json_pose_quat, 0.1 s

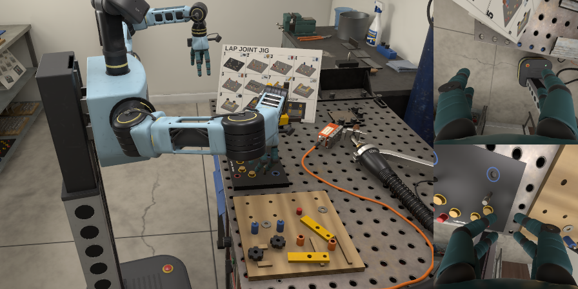R 436 -153 91, -16 -1 -99, 9 -100 -1, 26, tips 18 -21 131, 19 21 131, -19 21 131, -19 -21 131. L 387 418 207, 0 0 -100, 0 -100 0, 112, tips 19 66 131, 19 -66 131, -19 -66 131, -19 66 131. Base. Camera 47 -1071 777, 22 82 -53, 96 -27 -1
{"right": {"position": [0.436, -0.153, 0.091], "rotation": [0.000, 0.996, 0.043, -0.079], "gripper": 0.026, "thumb": [0.018, -0.021, 0.131], "index": [0.019, 0.021, 0.131], "middle": [-0.019, 0.021, 0.131], "ring": [-0.019, -0.021, 0.131]}, "left": {"position": [0.387, 0.418, 0.207], "rotation": [0.002, 1.000, 0.000, -0.001], "gripper": 0.112, "thumb": [0.019, 0.066, 0.131], "index": [0.019, -0.066, 0.131], "middle": [-0.019, -0.066, 0.131], "ring": [-0.019, 0.066, 0.131]}, "base": [0.000, 0.000, 0.000]}

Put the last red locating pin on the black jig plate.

{"right": {"position": [0.451, -0.206, 0.090], "rotation": [-0.013, 0.985, -0.157, -0.070], "gripper": 0.027, "thumb": [0.018, -0.022, 0.130], "index": [0.019, 0.022, 0.131], "middle": [-0.019, 0.021, 0.130]}, "left": {"rotation": [0.000, 1.000, 0.000, 0.000]}}
